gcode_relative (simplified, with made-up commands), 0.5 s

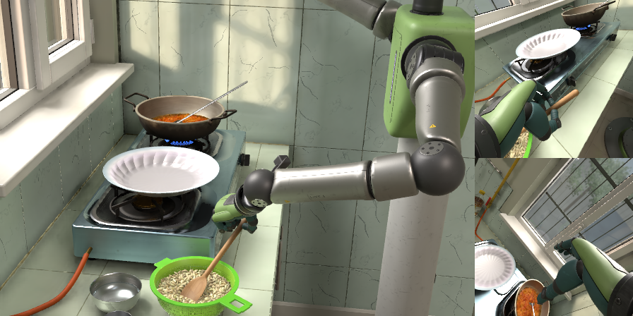R 493 0 621, 40 0 -92, 86 34 38, 96, tips 15 -12 123, 21 106 124, 4 106 125, -13 107 122, -28 104 102. L 444 361 127, -17 -36 -92, -88 47 -2, 0, tips 18 -35 106, 19 -55 107, 6 -45 63, -10 -43 56, -22 -41 51. Camera 303 1628 837, 11 -92 -39, -99 -13 3

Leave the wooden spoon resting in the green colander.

T2 G91 G1 X2.9 Y6.6 Z-17.8 A4.3 B-2.4 C0.3 S0.3
